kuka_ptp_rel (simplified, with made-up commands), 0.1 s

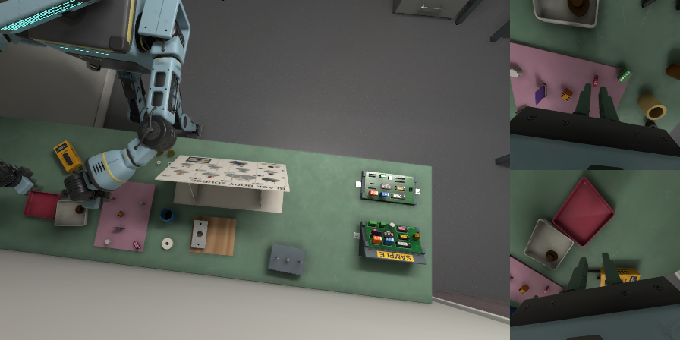R joints 120 27 -114 76 -75 75 76, 578 -186 119, -1 -1 -100, -51 -86 1, 27. L joints 105 12 -98 65 -90 80 -33, 575 60 67, 0 0 -100, -100 -5 0, 15. Torso joints 465. Base. Camera 663 650 1302, -22 -4 -97, -16 99 0

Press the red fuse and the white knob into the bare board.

R: PTP_REL {A1 0.00, A2 -0.02, A3 -0.01, A4 -0.02, A5 0.02, A6 0.01, A7 0.27}
L: PTP_REL {A1 -0.01, A2 0.09, A3 -0.02, A4 0.15, A5 -0.02, A6 -0.04, A7 0.06}
